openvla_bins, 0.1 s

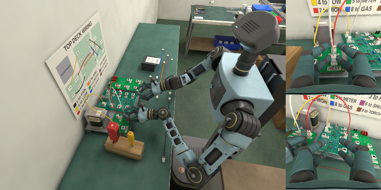R -17 -14 952, -91 24 33, -1 -82 57, 26, tips 18 -21 131, 19 22 131, -19 21 131, -19 -21 131. L -96 112 897, -95 4 31, 20 -69 70, 18, tips 19 17 131, 19 -17 132, -19 -11 131, -19 13 130. Base. Camera 822, 0 -68 -73

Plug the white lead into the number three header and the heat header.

128 128 128 128 128 128 60 128 128 128 128 128 128 128 128 128 128 128 128 128 128 128 128 128 128 40 128 128 128 128 128 128 128 128 128 128 128 128 128 128 128
